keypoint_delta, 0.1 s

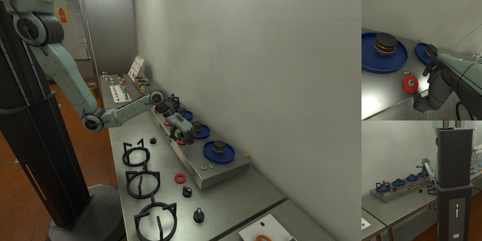R 31 502 684, 0 100 0, 94 0 -35, 39, tips 20 16 138, 20 97 140, 8 52 89, -13 48 79. Base. Camera 603, 2 48 88, 100 -4 0

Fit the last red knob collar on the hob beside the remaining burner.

R495495453508500505494500496t500500500i500499500m500500500r500500500 B500500500
